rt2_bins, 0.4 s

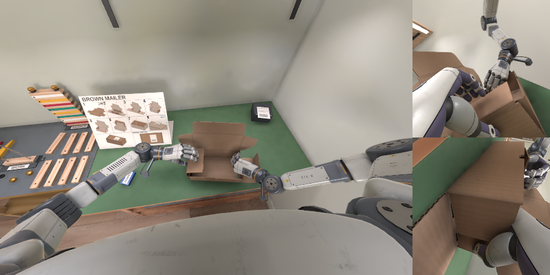R 421 -227 47, 85 -15 -51, 18 98 1, 0, tips 16 40 124, 21 51 126, 5 51 125, -12 51 121, -28 49 109. L 421 15 99, -11 -72 -69, 10 68 -73, 60, tips 15 -2 126, 20 -73 125, 4 -81 125, -12 -79 122, -27 -81 110. Base. Head -9 54. Camera 121 -10 705, 58 -9 -81, -15 -99 0

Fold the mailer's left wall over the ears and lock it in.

0 128 128 128 128 128 128 255 128 128 128 128 127 128 128 129 129 128 125 127 128 128 128 127 129 125 126 128 124 166 128 134 126 128 128 128 128 132 127 128 134 128 128 135 128 128 128 128 128 128
